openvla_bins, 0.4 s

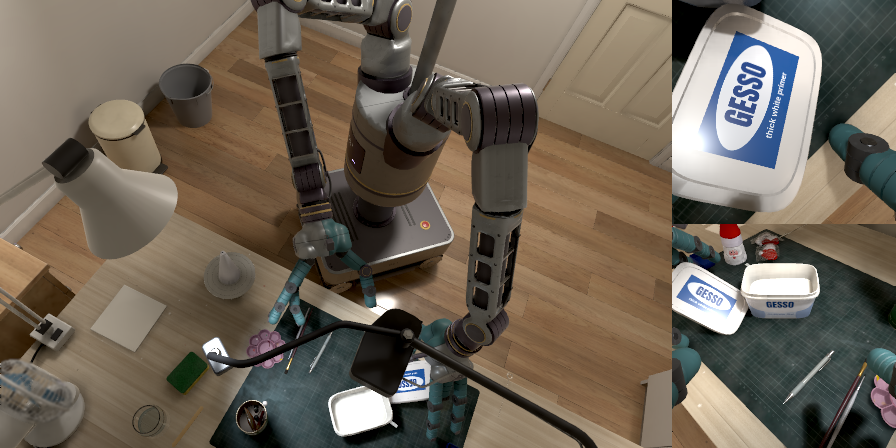R -3 219 1160, 19 98 4, -96 20 -20, 165, tips 0 -98 232, 37 164 207, 0 96 235, -37 159 211. L 231 409 1228, -27 56 78, -26 -83 50, 88, tips 0 59 232, 37 -163 208, 0 -57 235, -37 -163 207. Camera 2017, 8 -50 -86

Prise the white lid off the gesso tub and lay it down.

128 128 128 128 128 128 209 128 128 128 128 128 128 128 128 128 128 125 131 128 128 128 123 118 134 114 128 128 128 128 128 128 128 128 128 128 128 128
